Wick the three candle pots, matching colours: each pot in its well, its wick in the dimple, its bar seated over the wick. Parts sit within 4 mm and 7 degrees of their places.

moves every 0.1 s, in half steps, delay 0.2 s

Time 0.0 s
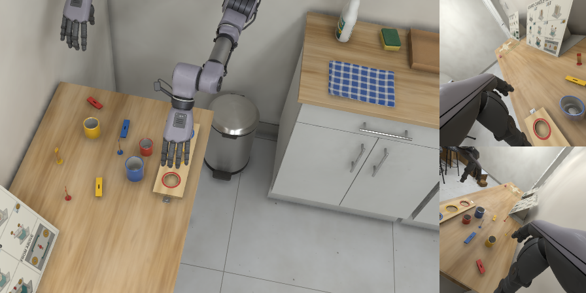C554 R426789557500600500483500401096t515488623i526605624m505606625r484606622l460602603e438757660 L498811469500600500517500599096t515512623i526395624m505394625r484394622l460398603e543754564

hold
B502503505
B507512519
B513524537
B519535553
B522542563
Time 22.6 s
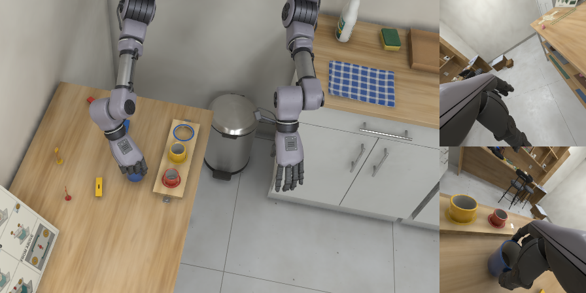C554 R468849474500600500568500427036t515511625i524581626m505544574r489540566l473538560e467760558 L575811454500600500485500599096t515512623i526395624m505394625r484394622l460398603e589754558

Rt500506500i499489499m500500498r500500498l500500498
Rt501513498i499483497m500500497r500500497
Rt502516498i499484497m500500497l500500497
R500496500t502519498i498482497m500500497r500500497
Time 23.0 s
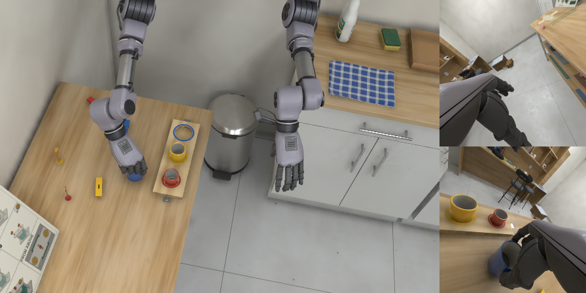C554 R469849474500600500568500427034t515511624i523579626m505544573r489540565l473538559e467760558 L575811454500600500485500599096t515512623i526395624m505394625r484394622l460398603e589754558

R500478500m500500497r500500497l500500498
R500454502m500500497l500500498
R512430516m500500497r500500497l500500498
R526416531
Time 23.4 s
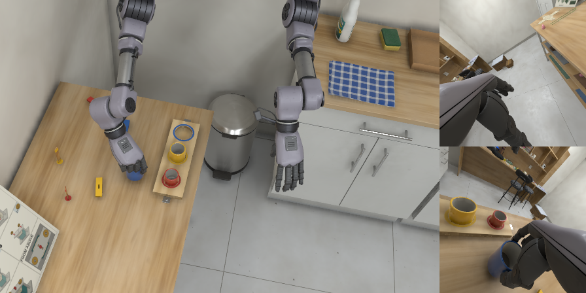C554 R469846474500600500568500427033t514512624i523578626m505544569r489540561l473538556e466760559 L575811454500600500485500599096t515512623i526395624m505394625r484394622l460398603e589754558

R545428551t504518497m500500497r500501497l500501498
R558446567
R571466578m500500497r500501498l500501498
R572484582
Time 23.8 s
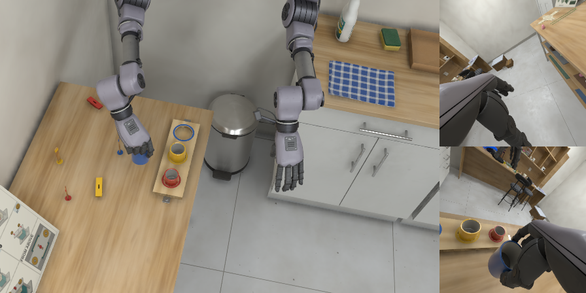C554 R475830482499600500568500427033t514512624i523578626m505544566r488541558l473538554e462763574 L575811453500600500485500599096t515512623i526395624m505394625r484394622l460398603e589754558

R574496579t502518498i498482496m500501498r500501498l500501498
R572502582
R572510580
R572522580
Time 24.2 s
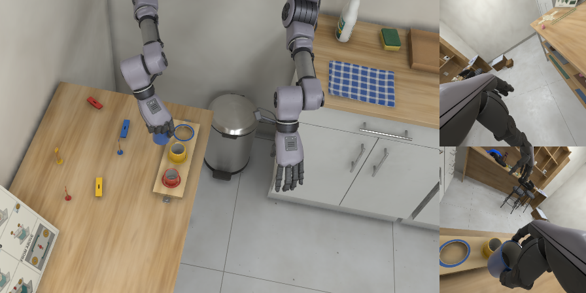C554 R490827499499600500568500427034t515512624i523578626m505544563r488542556l472539552e469766592 L575811454500600500485500599096t515512623i526395624m505394625r484394622l460398603e589754558

R563544568
R547560553
R525562529
R509550510
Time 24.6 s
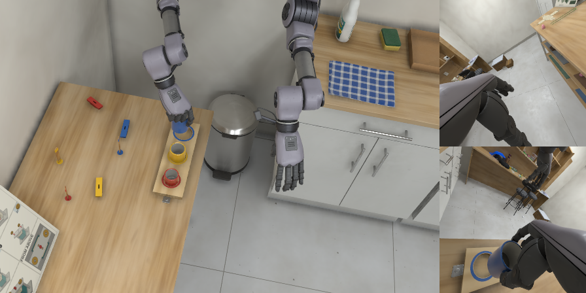C554 R504834514500600500568500427034t514512624i523577626m505545563r488542556l472539551e485766607 L575811454500600500485500599096t515512623i526395624m505394625r484394622l460398603e589754558

R500528500
hold
hold
hold
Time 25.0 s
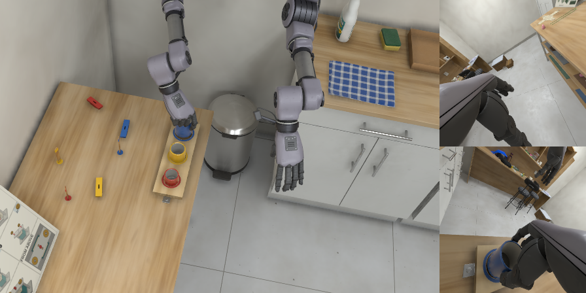C554 R506843517500600500568500427034t514512624i523577626m505545563r488542556l472539551e489766608 L575811454500600500485500599096t515512623i526395624m505394625r484394622l460398603e589754558

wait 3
R501504498
R501510498t504519498r500501500l500501500
R501516498
R500518498
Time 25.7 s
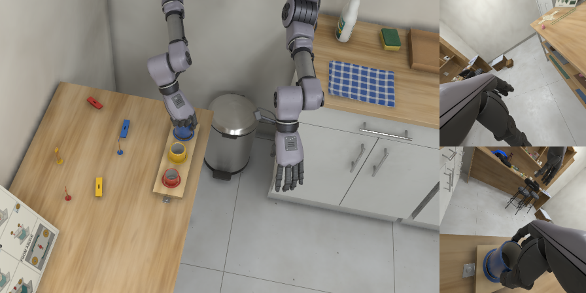C554 R506843517500600500568500427034t514512624i523577626m505545563r488542556l472539551e489767608 L575811454500600500485500599096t515512623i526395624m505394625r484394622l460398603e589754558

R500518500
R500514500
R500508500
R500502500
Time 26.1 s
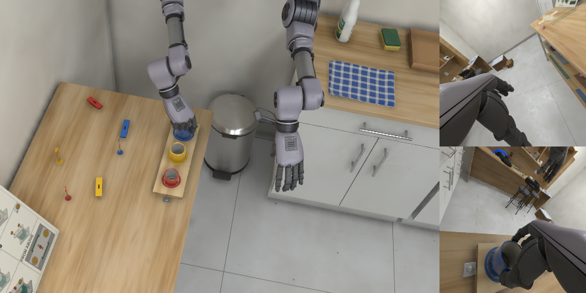C554 R506847516500600500568500427034t515512624i523577626m505545563r488543556l472540551e489767606 L575811454500600500485500599096t515512623i526395624m505394625r484394622l460398603e589754558

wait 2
Rt501509500i499491499
R500500500t501500500i500499500
R500498500t500499500i500501500
hold
R500498500t500499500i500501500
R500496500
Rt500495500i500505500m500500501
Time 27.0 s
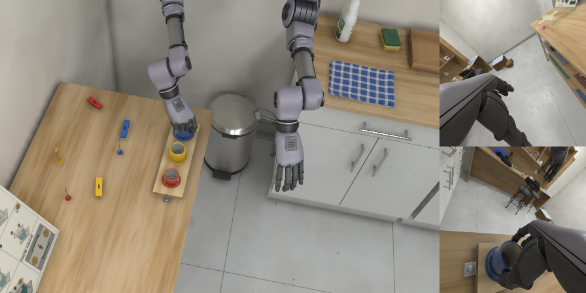C554 R506847516500600500568500427037t516510624i523580626m505545563r488543556l472540551e489767606 L575811454500600500485500599096t515512623i526395624m505394625r484394622l460398603e589754558

R500496500t500493500i501509500m500499505r500498504l500499504
R500490500t500495500i501508500m500500506r500499505l501497505
R500480500t500498500m500500506r500499505l501498506
R500464500i500501500m500500506r500499506l500499504
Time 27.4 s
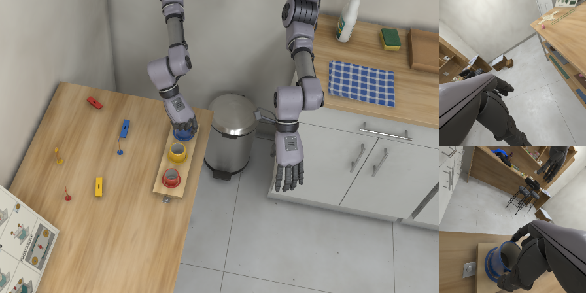C554 R506846516500600500568500427045t515504625i524586626m505544566r488542558l472540553e489767606 L575811454500600500485500599096t515512623i526395624m505394625r484394622l460398603e589754558

R500452500m500499505l500500503
R500464500t500501500r500499504l500500502
Rr500499502
hold
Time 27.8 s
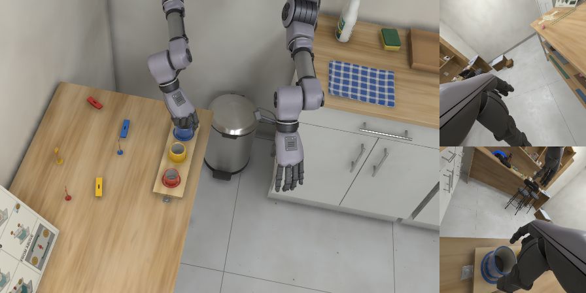C554 R506839516500600500568500427047t515504624i524588626m505544573r489541564l473538558e489766609 L575811454500600500485500599096t515512623i526395624m505394625r484394622l460398603e589754558

hold
hold
R493478497500496498500i500499500
R478460493500494498500t500504500i500495500
R444460478499490496500t499508500i499492500
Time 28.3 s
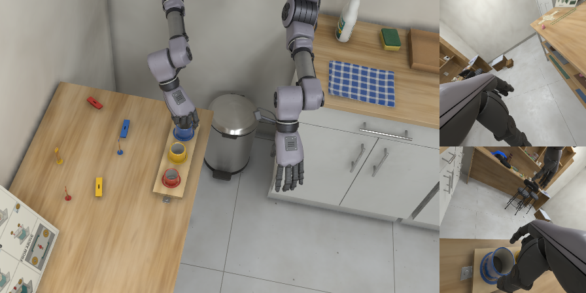C554 R506838516500600500568500427046t515504624i524588626m505543574r489540566l473538559e489766609 L575811454500600500485500599096t515512623i526395624m505394625r484394622l460398603e589754558

R412474465499488494500t499511500i499490500
R392486457499486494500t500510500i499489500
R390496458501486494500t500509500i499489500
R390500458501486494500t500508500i499489500
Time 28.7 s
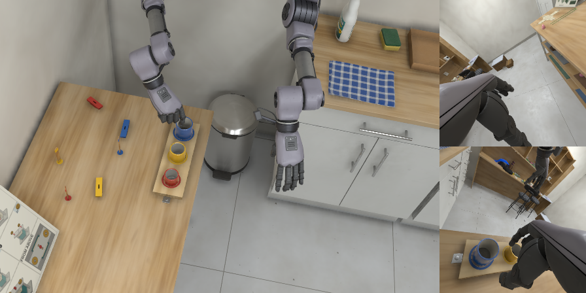C554 R493831511503600499574497432033t515513625i523579626m505543574r489540566l473538559e473765606 L575811453500600500485500599096t515512623i526395624m505394625r484394622l460398603e589754558

R392498457499486494500t500508500i499489500
R387500456499486494500t500509500i499494500
R394502459499486496500t500503500
R417512468499490496500t501511497i499487496m500500499r500500499l500500499
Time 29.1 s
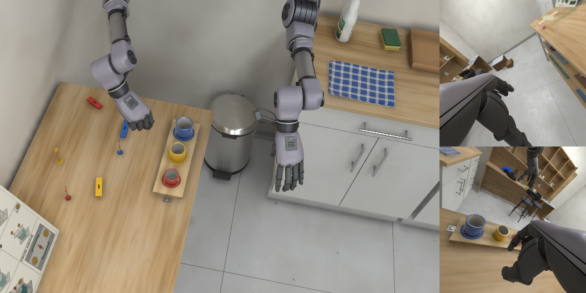C554 R470831502507600499580494441017t515523625i522566626m505543574r489540566l473538559e448757592 L575811454500600500485500599096t515512623i526395624m505394625r484394622l460398603e589754558

R446518478500494498500t500501500i500498500m500500501r500500501l500500501
R477516491t500503500
R493506497t501509498i500493497m500500499r500500499l500500499
R498502500500500500500t500499500i500502500m500501500r500500499l500499500
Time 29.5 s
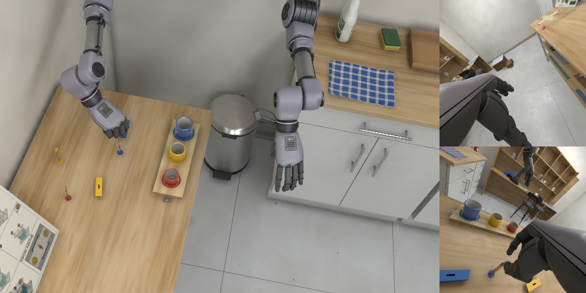C554 R454833496509600500584492446006t515530624i521559625m505543574r489540566l473538559e441752579 L575811454500600500485500599096t515512623i526395624m505394625r484394622l460398603e589754558

R500500500t499499501r500500499
Rm500500501r500500501l500500501
Rt500499501
hold
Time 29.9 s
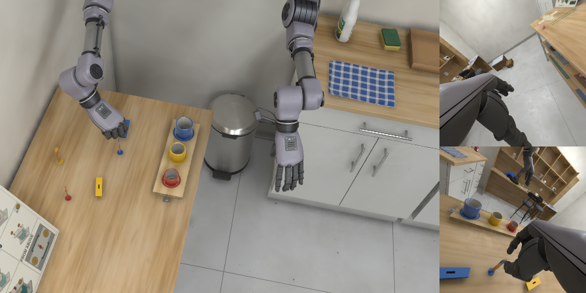C554 R454833496509600500584492446007t515530624i522561625m505544574r489540565l473537559e441752578 L575811454500600500485500599096t515512623i526395624m505394625r484394622l460398603e589754558

R500500502
hold
R500500502
hold
hold
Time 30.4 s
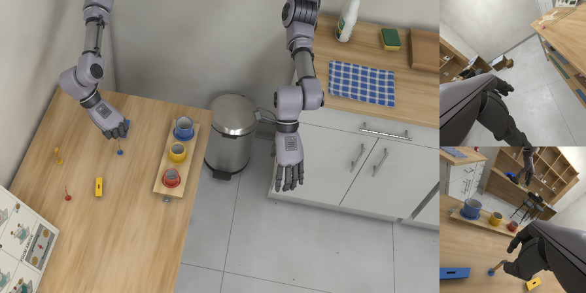C554 R454833496509600500584492446008t515530625i522562625m505544574r489540566l473538560e441752578 L575811454500600500485500599096t515512623i526395624m505394625r484394622l460398603e589754558

R503508497t500501500
R505518497502500500500
R506528499
R504532499
R500528500
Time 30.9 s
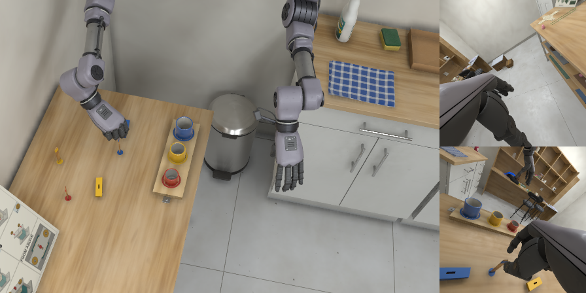C554 R455835496509600500584492446007t515531625i522562625m505544574r489540566l473538560e443753577 L575811454500600500485500599096t515512623i526395624m505394625r484394622l460398603e589754558

R500520500
R500510500
hold
hold
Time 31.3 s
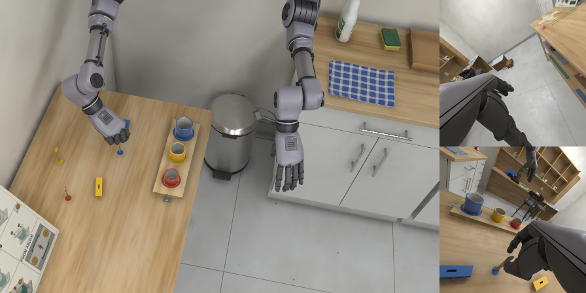C554 R455841496510600501584492446007t515531625i522562625m505544574r489540566l473538560e446755574 L575811454500600500485500599096t515512623i526395624m505394625r484394622l460398603e589754558

hold
Rt500504500i500498501
Rt500506500i500496501
Ri500495500
Rt500506499i500493499
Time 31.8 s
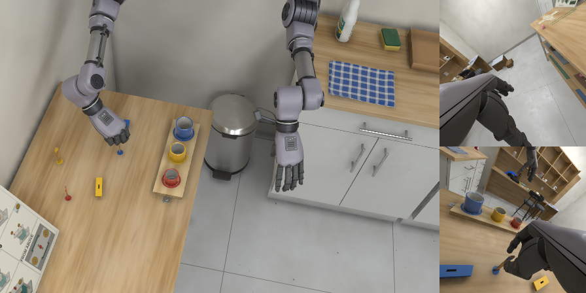C554 R455841496510600500584492446005t515533625i522562626m505544574r489540566l473538560e446755574 L575811454500600500485500599096t515512623i526395624m505394625r484394622l460398603e589754558

Rt500505500i500493500
Rt500505500
Rt500504500i500495499
Ri499494498
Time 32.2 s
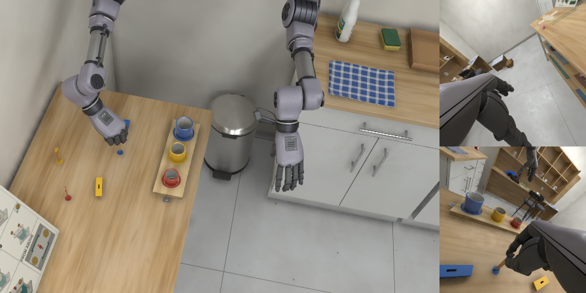C554 R455841496510600500584492446000t515539624i521555627m505544574r489540566l473538560e446755574 L575811454500600500485500599096t515512623i526395624m505394625r484394622l460398603e589754558

Rt501507497i499490496m500500498r500500498l500500498
Rt501509496i499489496m500500497r500500497
R500488500m500500497l500500497
R500466500t502509497m500500497r500500497
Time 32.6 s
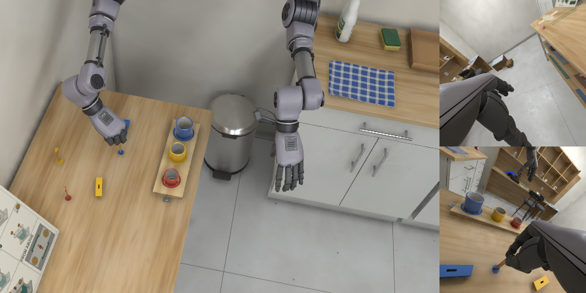C554 R455841496510600500584492446000t515540625i521552626m505544573r489540565l473538559e446755574 L575811454500600500485500599096t515512623i526395624m505394625r484394622l460398603e589754558

R509440504500504500500m500500497r500500497l500500498
R525418511500506500500m500500497l500500498
R550414521500508500500m500500497r500500497l500500498
R575428530500508498500
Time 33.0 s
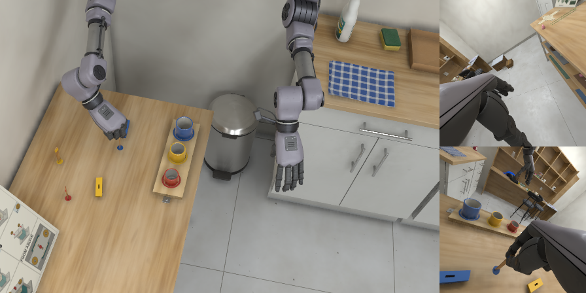C554 R456832496509600500583492444000t514541624i521551626m505544569r489540561l473538556e442753578 L575811453500600500485500599096t515512623i526395624m505394625r484394622l460398603e589754558

R595452540500510498500m500500497r500501497l500501498
R605474544500510498500
R605488544500508498500m500500497r500501498l500501498
R606496543500508500500
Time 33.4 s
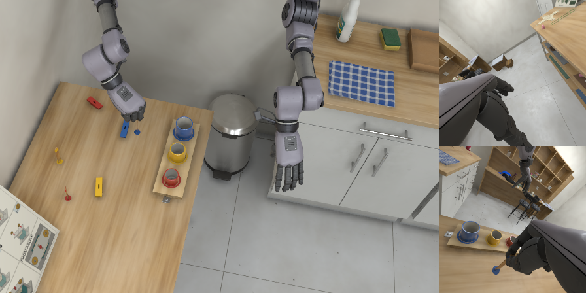C554 R472819503509600499579492439000t514541624i521551626m505544566r488541558l473538554e438751592 L575811454500600500485500599096t515512623i526395624m505394625r484394622l460398603e589754558

R604502542502508500500
R604506542502508500500t503510497m500501498r500501499l500501499
R593510538500508500500
R568514529
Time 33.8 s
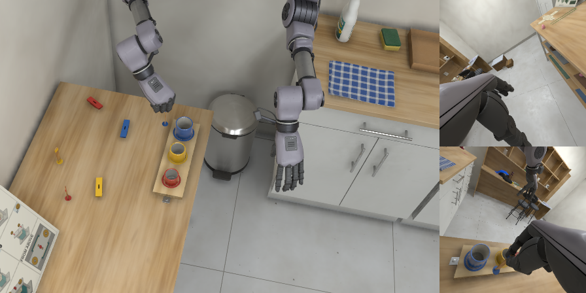C554 R494818512509600499575492435000t514541624i521551626m505544564r488541557l473539552e458760604 L575811454500600500485500599096t515512623i526395624m505394625r484394622l460398603e589754558

R539514516
R515508505
hold
hold
